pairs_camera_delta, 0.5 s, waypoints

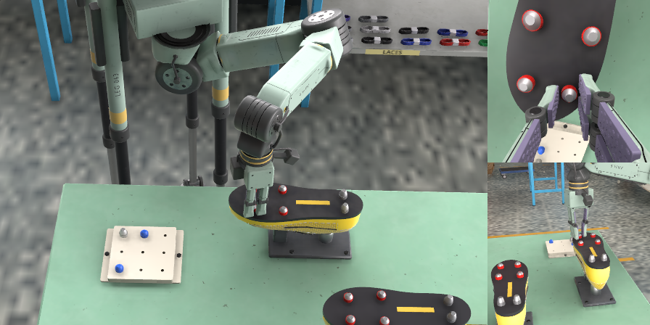R 19 82 1654, -3 66 75, 23 74 -63, 22. Base. Camera 1460, 4 -65 -76

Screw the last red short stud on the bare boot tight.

position x=+0 y=+0 z=+0 rotation rx=+0.9 ry=-11.3 rz=-12.4 grip=-13 | base forward=+0 left=+0 turn_left=+0.0
